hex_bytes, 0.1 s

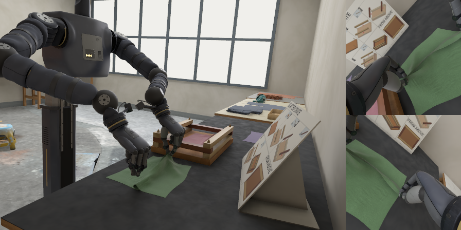R -86 312 699, -1 100 0, 93 1 -36, 0, tips 15 42 124, 16 53 126, 7 44 70, -10 40 62, -21 39 56. L 14 312 891, -1 100 1, -82 -1 57, 0, tips 15 -37 123, 18 -53 123, 7 -45 62, -10 -43 56, -22 -42 51. Base. Camera 1160, 1 19 98, 100 -8 0

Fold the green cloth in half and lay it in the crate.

800800800800800800FFF8087DE80580281E8038008008008008008008008008008027FD80C800800800FFF800800800800800800800800800800800800800800800800800800
